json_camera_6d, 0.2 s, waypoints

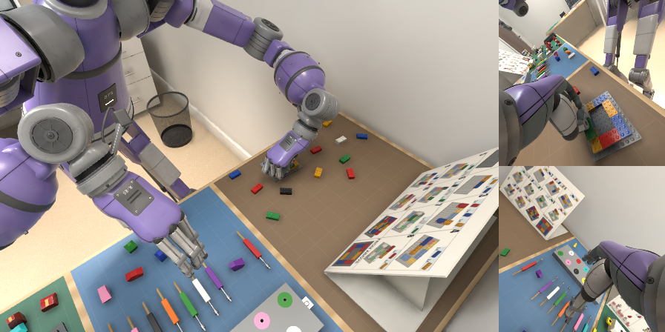R -126 116 479, 4 66 75, 85 37 -37, 96, tips 15 -12 123, 21 106 124, 4 106 125, -13 107 122. L 83 19 837, 4 67 74, 84 -42 34, 0, tips 18 -37 102, 19 -58 103, 6 -44 72, -10 -40 64. Base. Camera 655, -4 -66 -75
{"right": {"position": [-0.126, 0.116, 0.479], "rotation": [0.521, -0.650, 0.554, 0.853, 0.368, -0.370], "gripper": 0.096, "thumb": [0.015, -0.012, 0.123], "index": [0.021, 0.106, 0.124], "middle": [0.004, 0.106, 0.125], "ring": [-0.013, 0.107, 0.122]}, "left": {"position": [0.083, 0.019, 0.837], "rotation": [-0.537, -0.611, 0.581, 0.843, -0.419, 0.338], "gripper": 0.000, "thumb": [0.018, -0.037, 0.102], "index": [0.019, -0.058, 0.103], "middle": [0.006, -0.044, 0.072], "ring": [-0.010, -0.040, 0.064]}, "base": [0.000, 0.000, 0.000]}

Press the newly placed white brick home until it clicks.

{"right": {"position": [-0.124, 0.116, 0.479], "rotation": [0.520, -0.650, 0.554, 0.853, 0.368, -0.369], "gripper": 0.096, "thumb": [0.015, -0.012, 0.123], "index": [0.021, 0.106, 0.124], "middle": [0.004, 0.106, 0.125], "ring": [-0.013, 0.107, 0.122]}, "left": {"position": [0.082, 0.020, 0.839], "rotation": [-0.533, -0.616, 0.581, 0.846, -0.418, 0.333], "gripper": 0.000, "thumb": [0.019, -0.039, 0.104], "index": [0.019, -0.057, 0.106], "middle": [0.006, -0.044, 0.067], "ring": [-0.010, -0.041, 0.059]}, "base": [0.000, 0.000, 0.000]}
